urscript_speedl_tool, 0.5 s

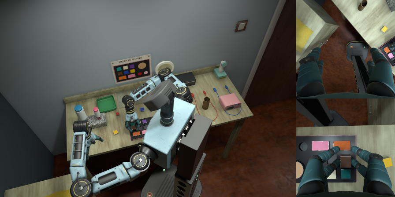R -177 1388 864, 9 92 -38, -97 0 -22, 26, tips 19 -21 131, 19 21 131, -19 21 131, -19 -21 131. L -386 1192 620, 0 100 0, 52 0 85, 112, tips 19 66 131, 19 -66 131, -19 -66 131, -19 66 131. Base. Camera 1440, -4 78 63, 100 5 0

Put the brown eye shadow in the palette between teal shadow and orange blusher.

speedl(in_tool([-0.008, -0.001, 0.026, 0.01, 0.00, -0.02]), a=5) # right
rq_move(197) # right
set_thumb([0.000, 0.000, 0.000]) # right
set_index([0.000, 0.000, 0.000]) # right
set_middle([0.000, 0.000, 0.000]) # right
set_ring([0.000, 0.000, 0.000]) # right
speedl(in_tool([0.000, 0.000, 0.000, 0.00, 0.00, 0.00]), a=5) # left
rq_move(0) # left
set_thumb([0.000, 0.000, 0.000]) # left
set_index([0.000, 0.000, 0.000]) # left
set_middle([0.000, 0.000, 0.000]) # left
set_ring([0.000, 0.000, 0.000]) # left
set_base([0.000, 0.000, 0.000])
